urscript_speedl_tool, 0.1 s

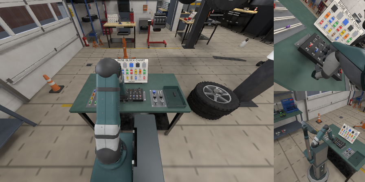R -122 744 578, 0 100 0, 3 0 100, 21, tips 16 21 107, 17 72 108, 7 43 74. Base. Head -90 47. Camera 817, 0 73 69, 100 0 0

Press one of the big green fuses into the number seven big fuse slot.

speedl(in_tool([0.000, 0.000, 0.000, 0.00, 0.00, 0.00]), a=5)
rq_move(198)
set_thumb([0.000, 0.000, 0.000])
set_index([0.000, 0.000, 0.000])
set_middle([0.000, 0.000, 0.000])
set_base([0.034, 0.000, 0.00])
set_head([0.00, 0.00])
